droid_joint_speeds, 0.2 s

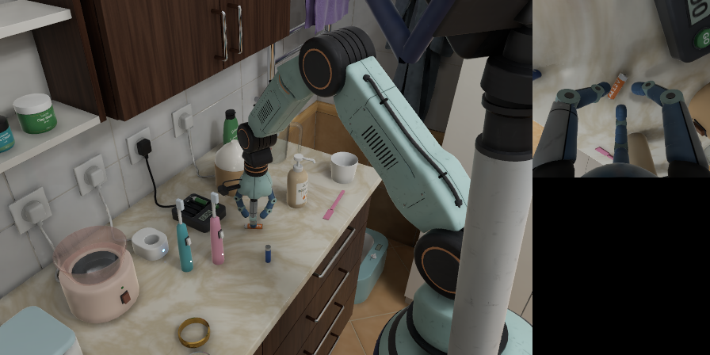R joints 19 39 96 7 36 36, 496 -167 35, 4 2 -100, 49 -87 0, 35, tips 0 -26 147, 22 13 147, -22 13 146. Torso joints 281. Camera -39 613 814, 44 -69 -57, -84 -54 0

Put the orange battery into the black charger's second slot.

[0.01, -0.01, 0.01, 0.00, 0.00, 0.03, 0.75, 0.000, 0.000, 0.000, 0.000, 0.000, 0.000, 0.000, 0.000, 0.000, 0.000]
